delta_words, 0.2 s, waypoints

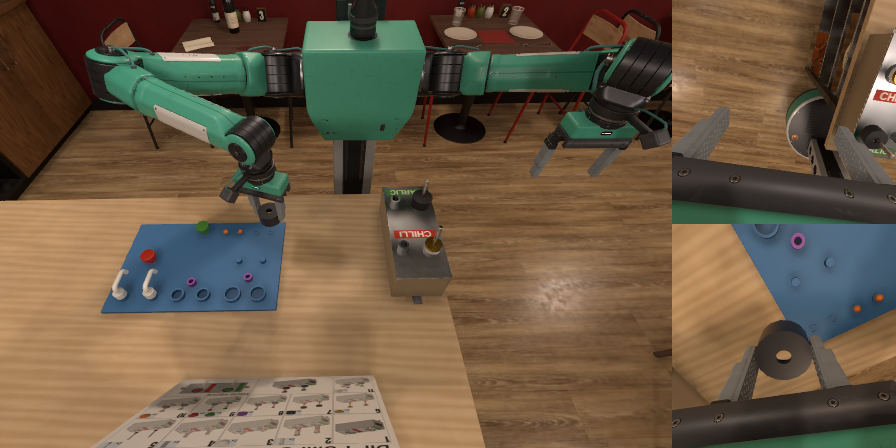R -165 576 490, -1 100 0, -95 0 31, 53. L 467 440 483, 0 100 0, -100 0 0, 110. Base. Camera 758, -1 79 62, 100 1 0

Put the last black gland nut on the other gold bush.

R right 52 up 13 near 8 ccw 10 close 10 L right 0 tipaway 0 B500500500
